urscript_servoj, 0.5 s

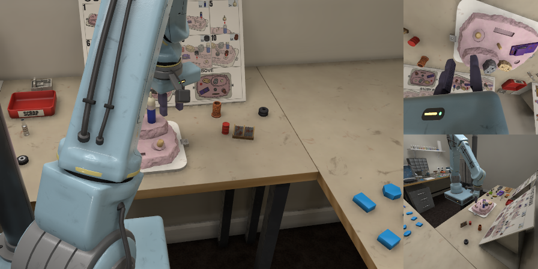R joints -52 28 23 115 -29 48 -44, 214 419 123, 0 -1 -100, -89 -45 1, 30. Torso joints 506. Camera 134 -321 631, 17 77 -61, 98 -18 4
servoj([-0.9060, 0.4944, 0.4064, 2.0012, -0.5106, 0.8342, -0.7625])
rq_move(149)
set_torso([0.506])

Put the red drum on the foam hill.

servoj([-0.8850, 0.6085, 0.3007, 1.8357, -0.4911, 0.8723, -0.6228])
